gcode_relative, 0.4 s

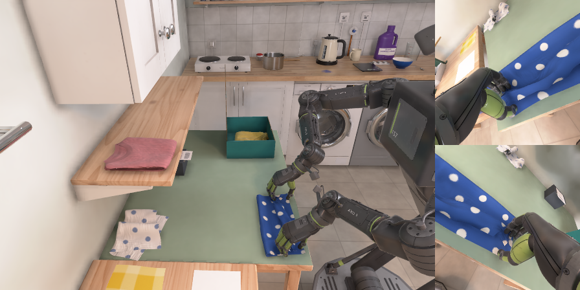R 456 -63 838, 1 0 -100, 100 4 1, 40, tips 15 19 124, 21 74 125, 4 74 125, -12 74 121, -28 76 109. L 454 179 835, 0 0 -100, -100 -5 0, 40, tips 15 -19 124, 21 -74 125, 4 -75 125, -12 -75 121, -28 -76 110. Base. Camera 648 851 1625, 6 -86 -51, -100 -5 -3

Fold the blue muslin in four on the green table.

T1 G91 G1 X-3.3 Y-0.2 Z-2.2 A0.0 B0.0 C0.0 S40.1
T2 G91 G1 X-3.0 Y-0.2 Z-0.6 A0.0 B0.0 C0.0 S39.6
T2 M100 (middle) 0.0 1.0 0.9
